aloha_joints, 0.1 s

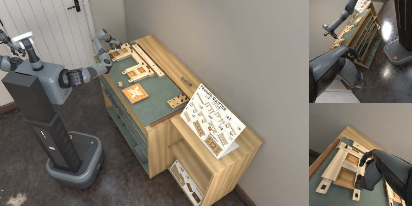R joints 60 31 -48 65 26 -93 90, 738 -227 929, 2 2 -100, 58 -82 0, 15, tips 18 25 108, 26 68 109, 6 44 75, -13 40 66. L joints 67 124 -94 99 -30 75 71, 367 454 1004, 0 -1 -100, -17 99 -1, 20, tips 17 -21 107, 26 -72 109, 6 -44 75, -13 -40 67. Torso joints 627. Base. Camera -910 -1007 2294, 63 17 -76, 25 -97 0
[1.173, 2.156, -1.638, 1.726, -0.531, 1.317, 1.240, 0.21, 0.017, -0.021, 0.107, 0.026, -0.072, 0.109, 0.006, -0.044, 0.075, -0.013, -0.040, 0.067, 1.051, 0.540, -0.840, 1.141, 0.446, -1.629, 1.574, 0.15, 0.018, 0.025, 0.108, 0.026, 0.068, 0.109, 0.006, 0.044, 0.075, -0.013, 0.040, 0.066, 0.627, 0.000, 0.000, 0.000]

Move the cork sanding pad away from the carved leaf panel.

[1.173, 2.156, -1.635, 1.731, -0.533, 1.315, 1.246, 0.21, 0.017, -0.021, 0.107, 0.026, -0.071, 0.109, 0.006, -0.043, 0.074, -0.013, -0.041, 0.067, 1.047, 0.546, -0.836, 1.146, 0.446, -1.627, 1.572, 0.15, 0.018, 0.025, 0.108, 0.026, 0.068, 0.109, 0.006, 0.044, 0.075, -0.013, 0.040, 0.067, 0.627, 0.000, 0.000, -0.073]
